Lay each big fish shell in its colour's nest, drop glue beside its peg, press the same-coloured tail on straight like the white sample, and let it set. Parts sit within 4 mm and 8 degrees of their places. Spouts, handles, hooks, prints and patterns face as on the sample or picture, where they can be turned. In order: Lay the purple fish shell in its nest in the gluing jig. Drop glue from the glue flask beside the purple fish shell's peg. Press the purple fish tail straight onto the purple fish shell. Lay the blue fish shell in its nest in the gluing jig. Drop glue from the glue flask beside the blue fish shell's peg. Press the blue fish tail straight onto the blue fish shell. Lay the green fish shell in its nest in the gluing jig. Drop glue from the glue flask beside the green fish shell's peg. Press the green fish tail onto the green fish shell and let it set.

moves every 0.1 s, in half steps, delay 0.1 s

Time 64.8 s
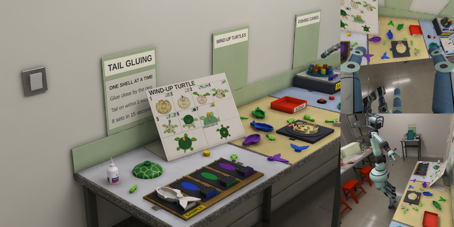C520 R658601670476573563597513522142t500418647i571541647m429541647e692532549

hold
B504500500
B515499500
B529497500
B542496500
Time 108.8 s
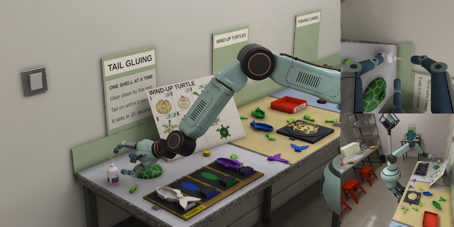C520 R457676625422542546501427568069t500457646i536522646m463521646e565585603

hold
hold
hold
Rt500499501i502501501m499501501
Rt500490503i509505503m491505503
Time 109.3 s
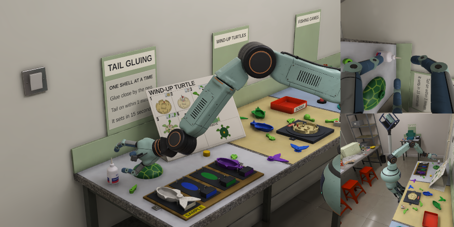C520 R457675625422542546501427568070t500456647i537522647m463522647e565585603

Rt500477503i521512503m479512503
Rt500471501i529516500m472516500
Rt500475498i525514497m475514497
Rt500484497
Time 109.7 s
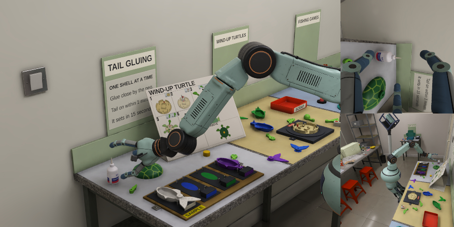C520 R457675625422542546501427568133t500427649i565538649m435537649e565585603

Rt500490497
hold
Rt500499500
hold
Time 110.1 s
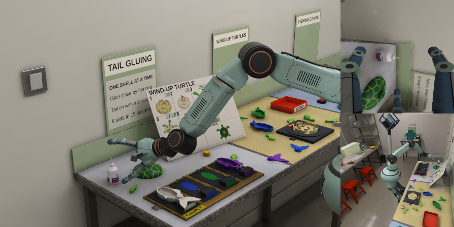C520 R457675625422542546501427568142t500417646i570541647m429541647e565585603

R502498501501500498500t500512501i491495500m509495500
R507496504502498494500t500512500i490494500m510494500
R515494507503494490500t500510499i491495499m510495499
R528490513506488484500t500507499i491495499m509495499
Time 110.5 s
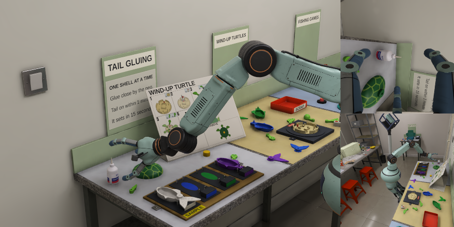C520 R459675625423545545496426567124t500430647i561535647m439535647e566582604

R540486518508484478500t500506500i490494500m510494500
R549484523511482475500t500505500i489494500m511494500
R553484524511478472500t500506500i489494500m511494500
R557486525511478472500t500507500i490494500m510494500
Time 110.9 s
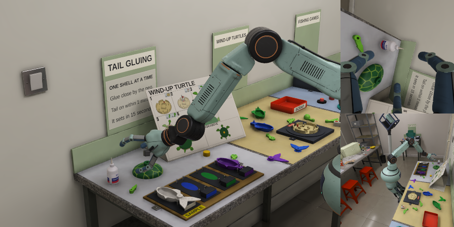C520 R469672630426555538474424559100t500437647i548528647m452528646e572571609

R560488525512478473500t500508500i490494500m511494500
R563490525512476473500t500508500i490494496m511494496
R563490525512476473500t500509500i490494492m510494492
R563492525512476476500t500509500i488493487m511493487
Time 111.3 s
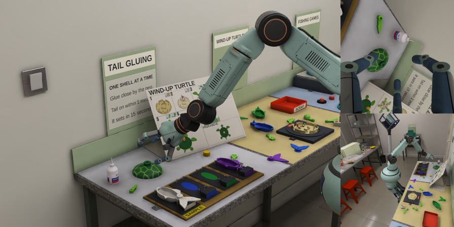C520 R483670635431566531450426545073t500447647i535520643m465520643e580560614

R563494525514476478500t500510499i490494490m510494490
R563494525514476478500t500512493i490494494m509495494
R565494526514474478500t500512489i492495498m508496498
R565496526514474478500t500512488i495497499m505497499
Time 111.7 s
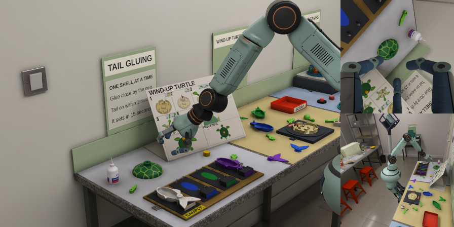C520 R497668640437574526431432526044t500463640i523513633m477513633e589553618

R566498527514474478500t500510492i497498500m503498500
R566500527515474479500t500508496
R566502527515474479500t500506499
R566504527514472480500t500505500
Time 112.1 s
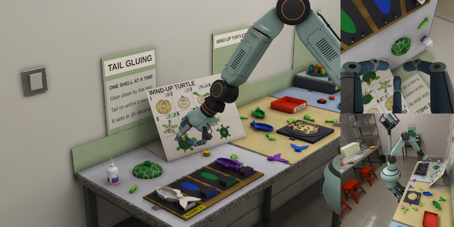C520 R512668645445581522418443503032t500474633i520511633m480512633e596547621

R566504527514472480500t500494502i497499499m503498499
R568506529514474480500t500502500i500501500m501500500
R570510528513472479500i501500500
R573514525513472479500i501500500m499501500
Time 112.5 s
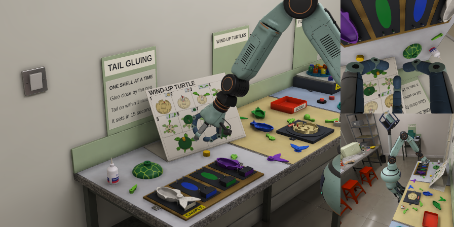C520 R526669651452586519413456479030t500475633i519511633m481511632e603543624

R564514520510476482500
R544512514506484487500
R530512507502490491500
R523510507501492493500
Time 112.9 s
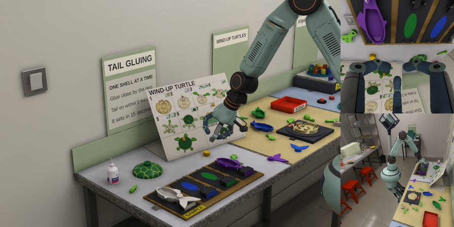C520 R537671654458589518413466465030t500477633i520511633m480512632e606542625

R523508507501492493500
R525508505501492493500
R529508506502490491500
R544512514505482485500
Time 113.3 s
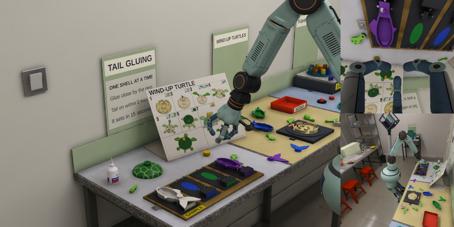C520 R542673655462591516414471458030t500477633i520511633m480512632e607541626

R564518520506474481500
R574522527507472480500
R575524529507470480500
R575528529505470478500
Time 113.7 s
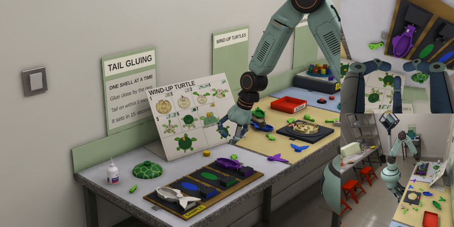C520 R555676659471595513420484442030t500477633i520511633m480512632e610541629

R576530531503470479500
R575532532501468480500
R573532531501470480500
R575536529500470482500
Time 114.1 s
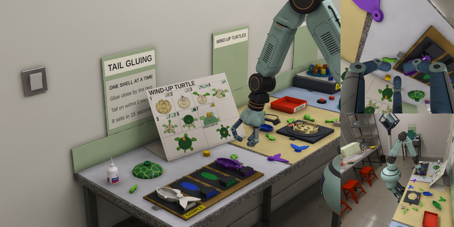C520 R574683666485598509436497423030t500477633i520511633m480512632e611543636

R573538528497470482500
R570536526496470483500
R563532522496474483500
R552528516496478486500
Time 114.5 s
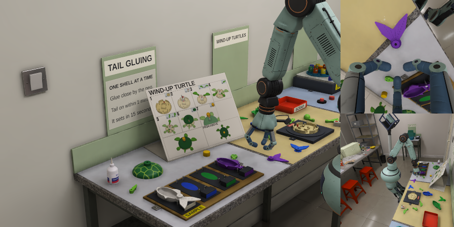C520 R589691672495600503455501411030t500477633i520511633m480512632e610547645

R542524512495482490500
R528516508497490495500
R516510503498494496500
R507504501
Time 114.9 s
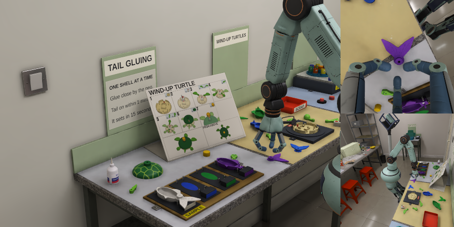C520 R596695673500600500464500407030t500477633i520511633m480512632e610549649

hold
hold
R500500500
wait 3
R500504497500496500500
R498510496500494500500
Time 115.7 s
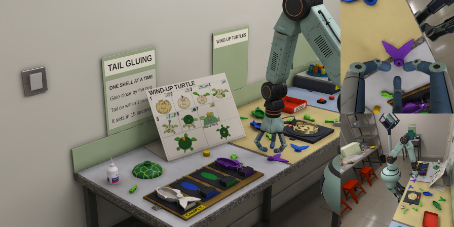C520 R596695673500600501464501407030t500477633i520511633m480512632e610550650

R498522496500492500500
R498530496499494502500
R500530497499496502500
R501524498
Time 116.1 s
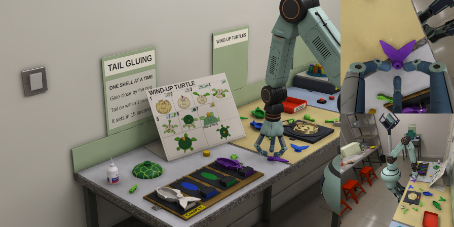C520 R596700672500600500469500405030t500477633i520511633m480512632e607554653

R500516500
R500510500
hold
hold
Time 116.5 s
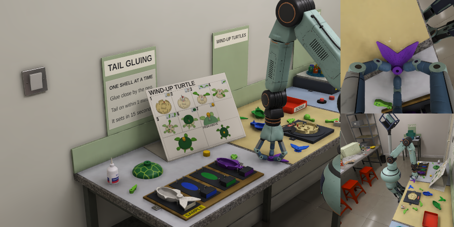C520 R596703672500600500469500405030t500477633i520511632m480512632e606556655

hold
Rt500505500i496498500m504497500
hold
Rt500504500i496498500m504497500
Rt500504500i496498500m504498500
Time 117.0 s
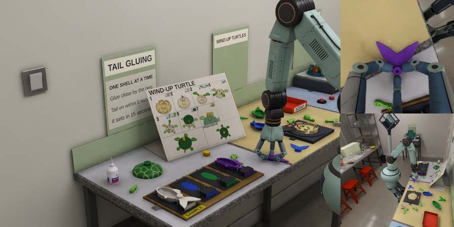C520 R596703672500600500469500405021t500482633i516509632m484509633e606556655

Ri496498500m504498500
Rt500501500i498499500m504498500
Rt500501498i498498498m502499498
Rt500504496i494496495m506497495
Rt500507495i491494493m509495493
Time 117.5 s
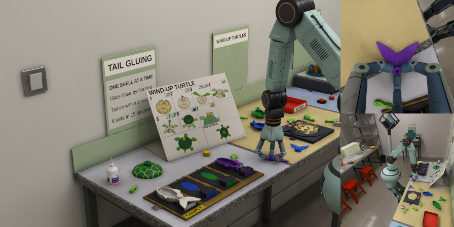C520 R596703672500600500469500405017t500483632i514508633m486508633e606556655

Ri491495494
Rt500506497m507496495
hold
Rm508495495
hold
Ri491494494
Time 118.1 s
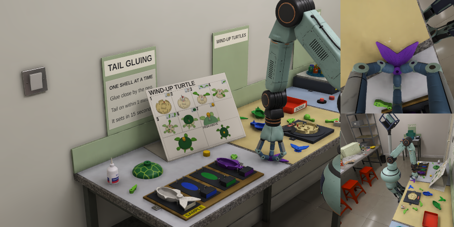C520 R596703672500600500469500405015t500484632i514508632m487507632e606556655

R500494500
R498484499t500507496i490494493m509495494
R497466497500502503500
R493446496502508504500
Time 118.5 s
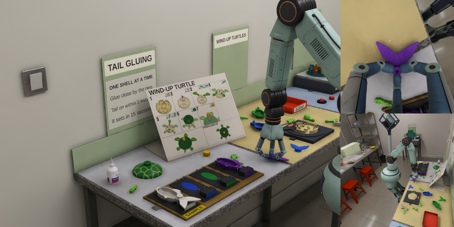C520 R596699672499600500469500405015t500484632i514508632m487507632e608553652

R484438491502514504500
R472442484503522505500
R466452479503530508500
R461460475503534508500
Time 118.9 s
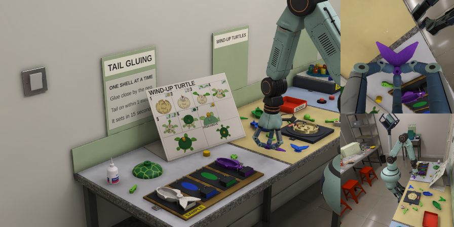C520 R590687669495600503454500411015t500484632i514508632m487507632e613544641

R458468472502534507500
R455476470499536507500
R455486467496536505500
R453494465495536503500
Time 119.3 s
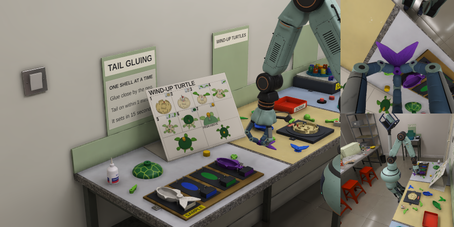C520 R581682662492599506432498427015t500484632i514508632m487507632e613541634

R455500464495534503500
R455504464493536502500
R456510462491536498500
R457514464491534495500
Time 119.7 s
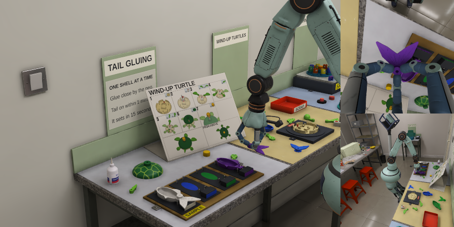C520 R571682655493600503415496447015t500484632i514508632m487507632e608542631

R462518465492532494500
R465520467495530493500
R469522471497526492500
R476518479498520493500
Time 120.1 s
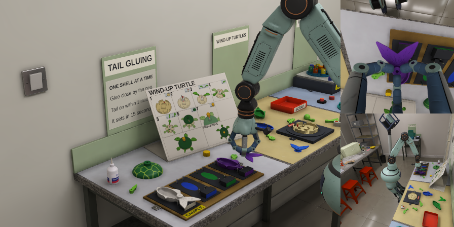C520 R563687647499600501405500468015t500484632i514508632m487507632e600547630

R483514486498514496500
R492508491498508499500
R495504496498504499500
R497502497
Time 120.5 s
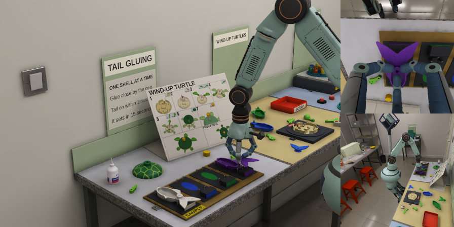C520 R561689645502600500403502475015t500484632i514508632m487507632e597549630

hold
hold
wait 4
R500502500500502500500
R498506499501502498500
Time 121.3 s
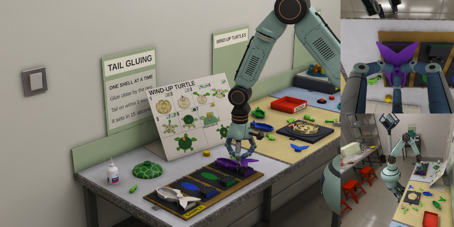C520 R561689645502600499403502475015t500484632i514508632m487507632e597549630

R498510499501502496500
R498510499
R500510500
R500510500
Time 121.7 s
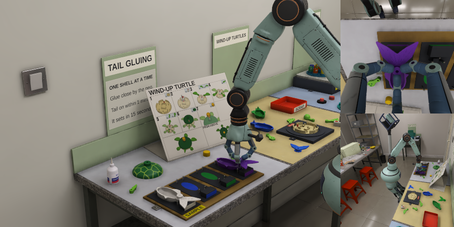C520 R561691645504600500403504476015t500484632i514508632m487507632e595551630

R500510500
R499508502i490493493m508494494
R499508502
R500510500
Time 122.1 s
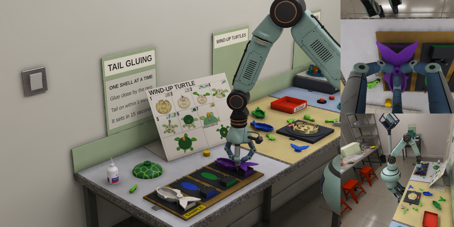C520 R561693645504600500403504476015t500484632i514508632m487507632e594552631

R500510500
R500510500
R500508500
R498506499
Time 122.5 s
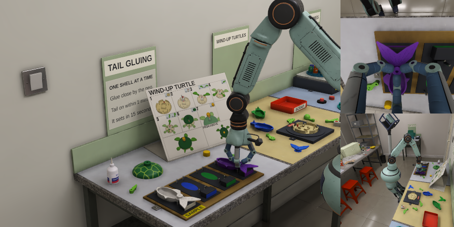C520 R561695645504600500403504476015t500484632i514508632m487507632e592554631

R497506500
R499506502
R500500500
hold
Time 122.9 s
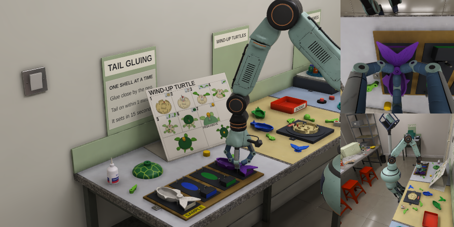C520 R560696645504600500403504476015t500484632i514508632m487507632e591554632

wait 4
R500504500
R500506500
hold
hold
R502502501t500503498i495496496m504497497
R502498501t500501500i499500500m501500500
R500498500t500498500i502501500m498501500
R500498500t500496500i504502500m496502500
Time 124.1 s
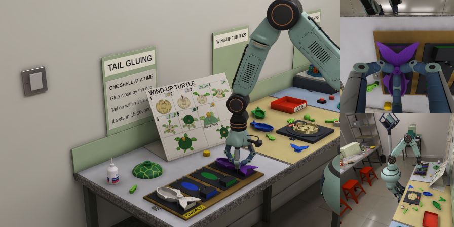C520 R560696645504600500403504476016t500483632i514508632m486507632e592554632

R500492500t500489501i509505500m490506500
R500482500t500489500i510506500m490506500
R500468500t500493500
R500456500m497503501
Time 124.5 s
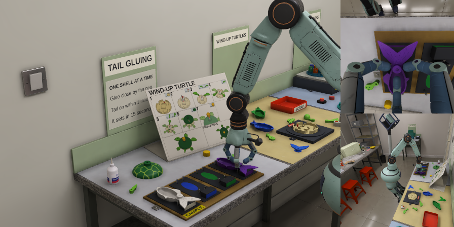C520 R560693645504600500403504476037t500472633i523513632m477512632e594551630

R500454500i501501501
R501462498
R500474500
R500484500
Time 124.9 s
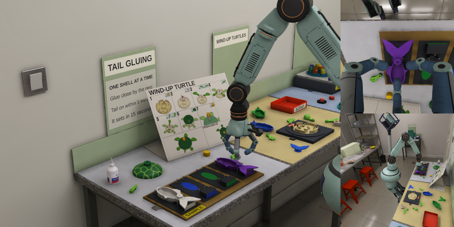C520 R560684645504600500403503476042t500471632i525515633m476514633e600546628

hold
hold
hold
Rt500498502i502501502m498501502
Rt500487510i511507510m488507510
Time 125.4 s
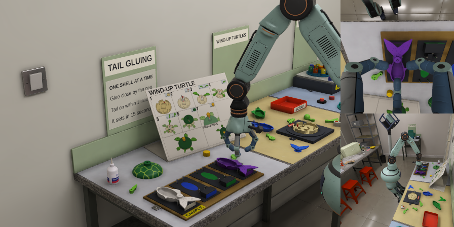C520 R560683645504600500403504476042t500471633i525515633m475515633e600546628

Rt500473514i528516515m471516515
Rt500455511i537521511m463521511
Rt500463505i533519504m467519504
Rt500477499i520512498m480512498
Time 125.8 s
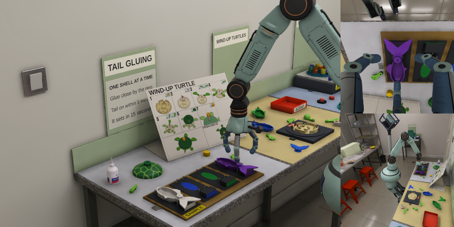C520 R560683645504600500403504476116t500434648i557533649m443533648e600546628

Rt500490498i509505498m491505498
Rt500496499
hold
hold
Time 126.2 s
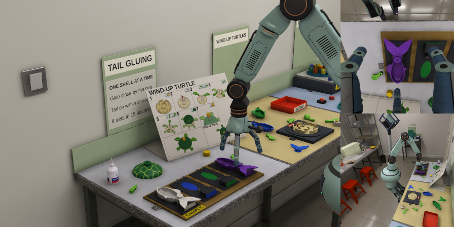C520 R560683645504600500403504476142t500418647i571541647m429541647e600546628

R504500511502498501500t500513500i490494500m511494500
R506498526502494501500
R515498550503486503500t500510499i491495499m510494499
R524498570505480504500t500506499i491495499m509495499
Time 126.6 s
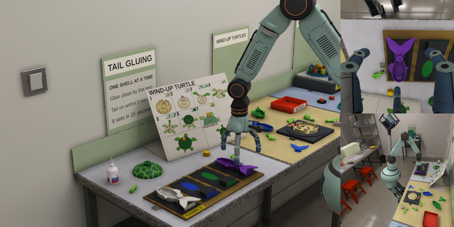C520 R561683649503600501404503473125t500430647i562535647m440535647e602546630

R531496587506474505500t500505500i490495500m510494500
R535496598507472504500t500505500i489494500m511493500
R538496601508470499500t500506500i489494500m511493500
R539498602507470498500t500508500i490494500m505497500
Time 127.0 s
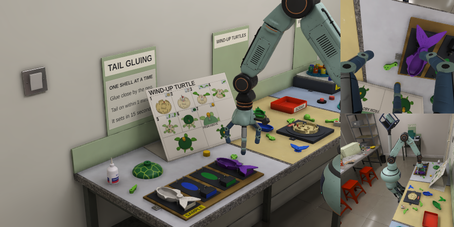C520 R568682668499600505411501455102t500437647i550529647m451528646e606546638

R538498603505470497500t500508500i496497500m505498500
R539498602504470493500t500509500i496498500m503498500
R542498602501470490500t500509500m503498500
R542500602496470489500t500499500i495497500m504498500
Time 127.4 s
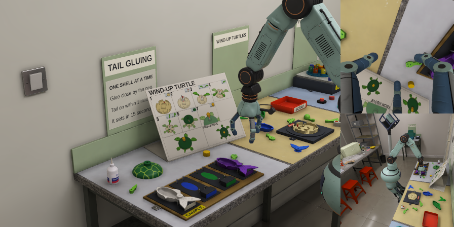C520 R577681691501600507424505435085t500447647i543525647m457525646e609549648

R545500599492472488500t500504500i490494499m511494499
R546502600488472487500t500503500i497498500m503498500
R548502598483474486500t500511499i493496499m507496499
R552504597479476487500t500501500i506503501m494503501
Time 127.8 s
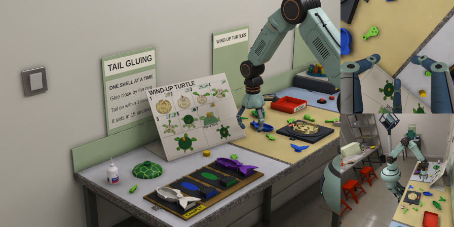C520 R587681713509600499440505420072t500452647i536521646m464521646e611558662

R553504595478476489500
R554504594477476491500
R552504587478478492500
R550504577481480494500
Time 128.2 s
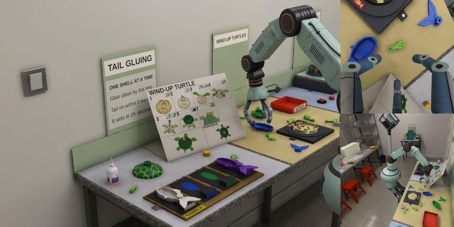C520 R599682733518597484455493411079t500452647i541524647m459523647e615574678

R542502562484482497500
R532502548488486498500
R520502532494490498500
R511502518498494499500
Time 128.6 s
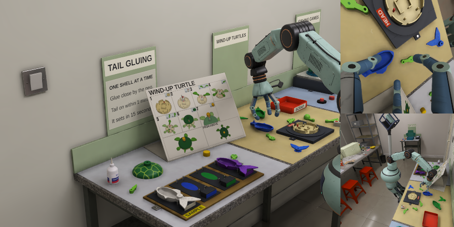C520 R608683745522594475466484407080t500452647i542524647m458524647e618587686

R505500507
R503500503
R502500501500500500500
hold
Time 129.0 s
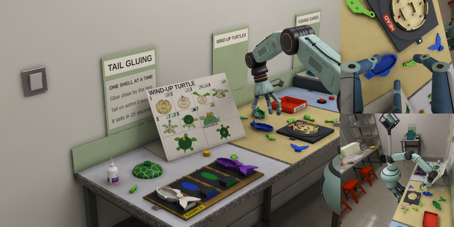C520 R609683747523594475468483407080t500452647i542524647m458524647e618588687

hold
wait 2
R500508497
R501518496500498500500
R502534494
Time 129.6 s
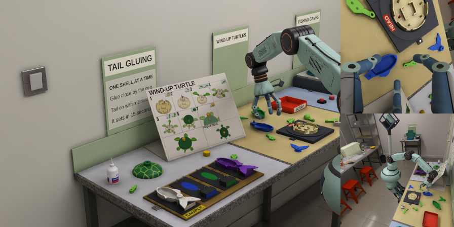C520 R609684746523594475468483407080t500452647i542524647m458524647e618588687

R502546494
R501548496
R500542497
R500534500
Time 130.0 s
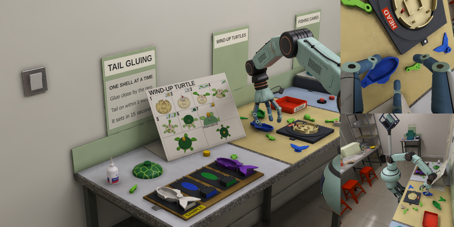C520 R610693745523594475469483406080t500452647i542524647m458524647e618593688

R500528500t500504500i496498500m504498500
R500518500i495497499m505497499
R500510500t500504500i497498500m503498500
Rt500505499i494497499m506497499
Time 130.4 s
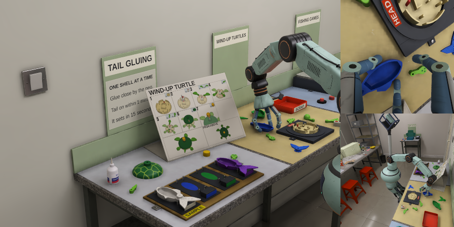C520 R610698745523594475469483406072t500455647i538522647m462522646e617595689

R500502500t500501500i499500500m500501500
Ri501501500m499501500
Ri502501500
Rt500506500i495497500m505497500
Rt500512500i490494500m510494500
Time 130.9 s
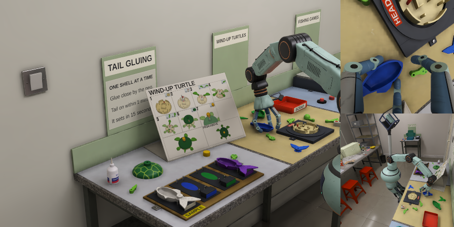C520 R610699745523594475469483406070t500457647i537522647m463522646e617596689

Rt500512500i490494500m510494500
Rt500502500i497498500m503498500
Rt500504498i495497498m506495498
Rt500508497i491495496m511491496
